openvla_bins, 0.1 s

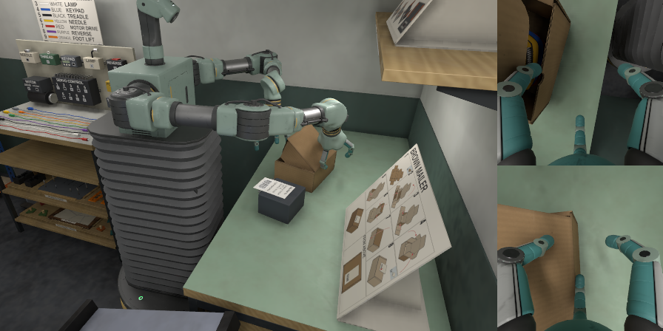R 306 -38 1169, 23 52 82, 39 72 -57, 88, tips 0 -52 146, 45 26 147, -46 26 147. L 100 -80 1275, 4 94 32, -96 12 -23, 125, tips 0 70 147, 62 -36 147, -61 -35 147. Base. Camera 645, 1 -87 -49

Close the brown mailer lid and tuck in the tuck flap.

128 128 128 124 129 129 159 128 128 128 128 128 128 128 128 129 129 128 128 129 128 129 230 128 128 128 128 128 128 128 128 128 128 128 128
